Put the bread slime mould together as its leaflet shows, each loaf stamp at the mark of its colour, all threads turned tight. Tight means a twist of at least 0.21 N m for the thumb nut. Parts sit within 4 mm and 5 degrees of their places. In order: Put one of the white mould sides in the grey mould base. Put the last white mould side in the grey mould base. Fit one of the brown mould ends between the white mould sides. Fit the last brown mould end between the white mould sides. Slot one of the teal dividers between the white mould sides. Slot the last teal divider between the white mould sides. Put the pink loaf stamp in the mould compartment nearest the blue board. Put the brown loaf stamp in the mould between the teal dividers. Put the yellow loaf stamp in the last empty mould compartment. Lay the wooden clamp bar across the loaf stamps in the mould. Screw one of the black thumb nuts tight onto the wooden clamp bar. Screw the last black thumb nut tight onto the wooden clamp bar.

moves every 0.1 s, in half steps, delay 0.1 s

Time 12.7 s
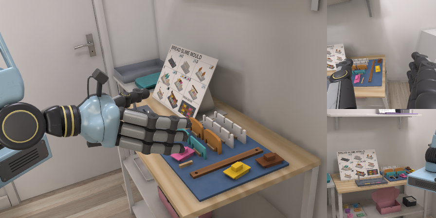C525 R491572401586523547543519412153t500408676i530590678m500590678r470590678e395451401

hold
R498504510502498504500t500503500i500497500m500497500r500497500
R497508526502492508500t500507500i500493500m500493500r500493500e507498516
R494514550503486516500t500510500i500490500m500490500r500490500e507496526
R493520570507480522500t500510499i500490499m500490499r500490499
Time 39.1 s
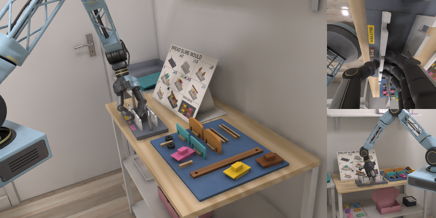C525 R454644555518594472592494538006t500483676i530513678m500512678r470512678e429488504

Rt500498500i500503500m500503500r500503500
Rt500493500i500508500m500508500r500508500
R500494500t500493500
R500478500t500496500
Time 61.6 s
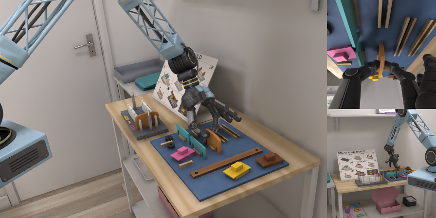C525 R529641496526590465589491544003t500485675i530611667m500512677r470613666e446488485

R498480502i500492504r500492505
R494460506i500492504r500492505
R479436519i500493504r500492504
R465424535
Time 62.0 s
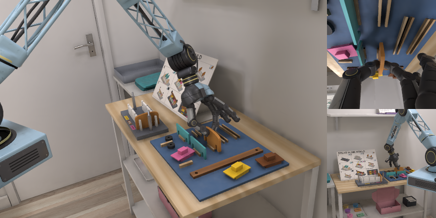C525 R528637496527590465589491544003t500485675i530601672m500512677r470603673e445486483

R454432548500494500500i500496503
R450450550500484500500i500496502r500496501
R452468548500472500500
R454476544498466500500e464470490
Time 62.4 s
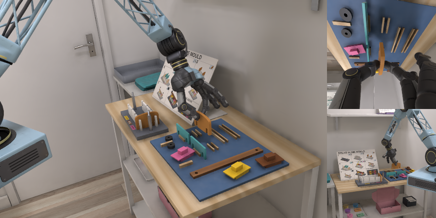C525 R520624505529590467587490548003t500485675i530596676m500512677r470597675e435477482

R454482546498462500500
R452484550500462502500
R444486556500462502500
R439488561500462500500
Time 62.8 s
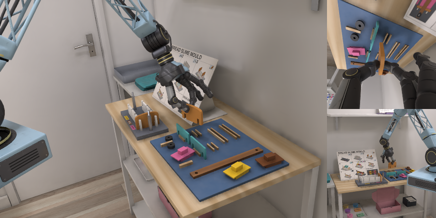C525 R510620515536590475572490569003t500485675i530594676m500512677r470594676e427471481

R433490567500460500500
R429492571500460500500
R429492571500462500500
R429494571500462500500
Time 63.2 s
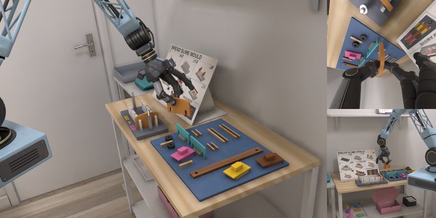C525 R496618530542590487547491588003t500485675i530594676m500512677r470594676e417467482

R429494571500462500500
R429492573500460500500e476490501
R429492573500460500500e480492499
R431494569500462500500
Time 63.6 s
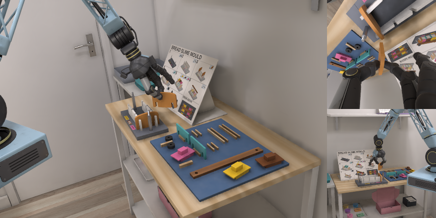C525 R483617544544590498524491597003t500486675i530594676m500512677r470594676e412465483

R435494567500462502500
R437496563500460502500
R446498556502460500500
R450500550502460500500
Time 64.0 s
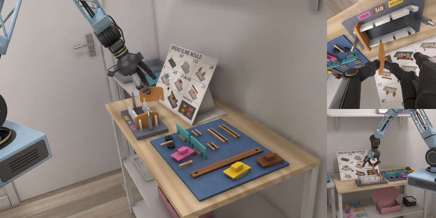C525 R469616558543590509497491600003t500486675i530594676m500512677r470594676e409464484

R454502546500462500500
R460504540500464500500
R462508540500470500500
R462510540502478500500
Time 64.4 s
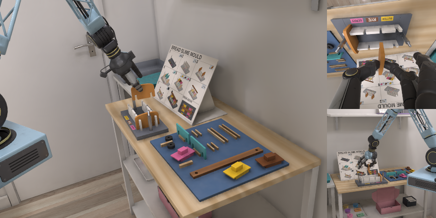C525 R460616568539590520470491595003t500486675i530594676m500512677r470594676e407464485

R460518544
R458528542
R467536533e500522540
R481534519e503520532
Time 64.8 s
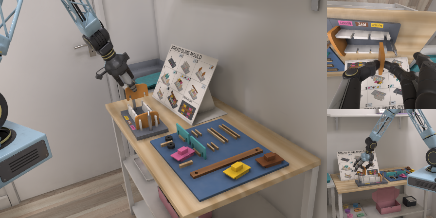C525 R450621578537590525461491592003t500486675i530594676m500512677r470594676e406468492

R496522506e501512520
Re498504508
hold
hold
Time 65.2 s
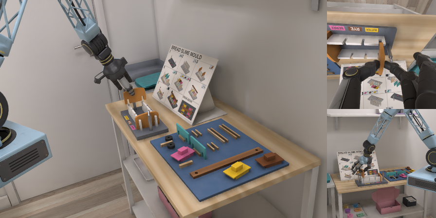C525 R449625579537590525461491592003t500486675i530594676m500512677r470594676e406469495

hold
R500500500500498500500
R500502500
R502506498500498502500
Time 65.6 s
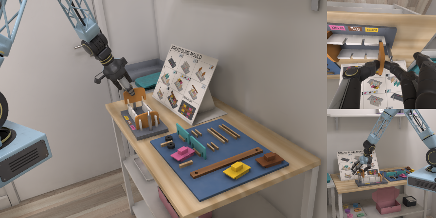C525 R449625579537590525460491591003t500486675i530594676m500512677r470594676e406469495

R502512500
R502520500500500502500
R500526500
R500530500
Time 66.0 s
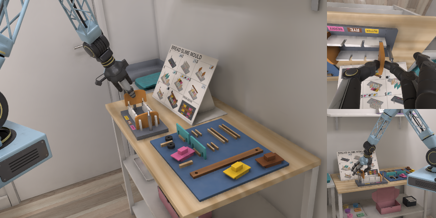C525 R449628579535590525460490591003t500486675i530594676m500512677r470594676e408471496

R500524498
hold
hold
R500498500
